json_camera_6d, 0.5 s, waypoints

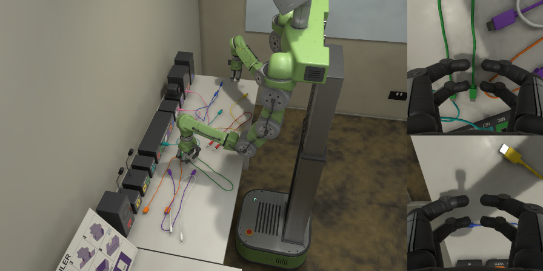R 204 -354 2257, 4 72 70, -23 68 -69, 14, tips 18 -15 130, 18 15 131, -18 15 131, -18 -15 131. L -74 120 1851, 4 72 69, -73 50 -47, 14, tips 18 15 131, 18 -15 130, -18 -15 131, -18 15 131. Base. Camera 2249, -4 -72 -70
{"right": {"position": [0.204, -0.354, 2.257], "rotation": [0.973, 0.135, -0.189, -0.230, 0.685, -0.692], "gripper": 0.014, "thumb": [0.018, -0.015, 0.130], "index": [0.018, 0.015, 0.131], "middle": [-0.018, 0.015, 0.131], "ring": [-0.018, -0.015, 0.131]}, "left": {"position": [-0.074, 0.120, 1.851], "rotation": [0.684, 0.482, -0.547, -0.728, 0.498, -0.472], "gripper": 0.014, "thumb": [0.018, 0.015, 0.131], "index": [0.018, -0.015, 0.130], "middle": [-0.018, -0.015, 0.131], "ring": [-0.018, 0.015, 0.131]}, "base": [0.000, 0.000, 0.000]}

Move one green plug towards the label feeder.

{"right": {"position": [0.204, -0.354, 2.257], "rotation": [0.973, 0.136, -0.189, -0.230, 0.685, -0.692], "gripper": 0.014, "thumb": [0.018, -0.015, 0.130], "index": [0.018, 0.015, 0.130], "middle": [-0.018, 0.015, 0.130], "ring": [-0.018, -0.015, 0.131]}, "left": {"position": [-0.087, 0.124, 1.879], "rotation": [0.643, 0.512, -0.570, -0.765, 0.471, -0.439], "gripper": 0.015, "thumb": [0.018, 0.016, 0.131], "index": [0.018, -0.015, 0.130], "middle": [-0.018, -0.015, 0.131], "ring": [-0.018, 0.016, 0.130]}, "base": [0.000, 0.000, 0.000]}
